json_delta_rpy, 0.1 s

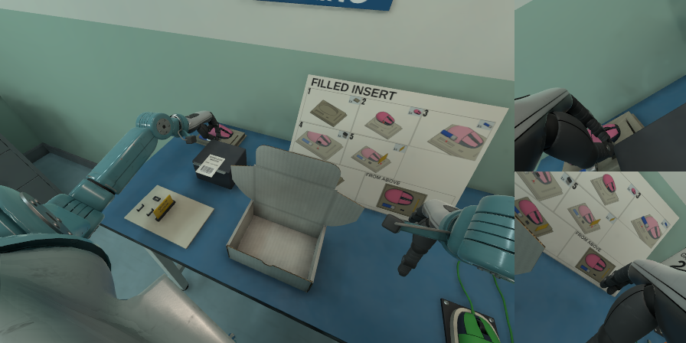R 470 -73 122, 0 0 -100, 100 0 0, 96, tips 15 -12 123, 21 106 124, 4 106 125. L 555 511 47, 41 -17 -90, -90 -24 -37, 0, tips 15 -39 124, 17 -55 125, 6 -45 63. Base. Head 36 47. Camera 157 47 503, 55 41 -73, 59 -81 0

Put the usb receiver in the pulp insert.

{"left": {"position": {"x": 0.1, "y": -0.1, "z": -2.1}, "grip": 0.01}}
